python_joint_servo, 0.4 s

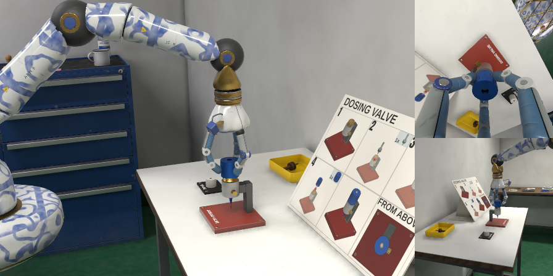R joints 14 40 -8 71 6 69 -126, 591 -174 949, 1 0 -100, -25 97 0, 34, tips 0 -23 146, 23 13 146, -22 13 146. Torso joints 486. Camera 144 -1215 1351, 34 90 -28, 93 -36 -4
arm.servo_j([0.238, 0.697, -0.136, 1.244, 0.099, 1.202, -2.199])
arm.gripper.move(0.034)
arm.move_thumb(0.000, -0.023, 0.146)
arm.move_index(0.023, 0.013, 0.146)
arm.move_middle(-0.022, 0.013, 0.146)
torso.move(0.486)

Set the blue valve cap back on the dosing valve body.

arm.servo_j([0.122, 0.709, -0.335, 1.261, 0.235, 1.204, -1.338])
arm.gripper.move(0.020)
arm.move_thumb(0.000, 0.002, 0.133)
arm.move_index(-0.009, -0.005, 0.126)
arm.move_middle(0.011, -0.004, 0.124)
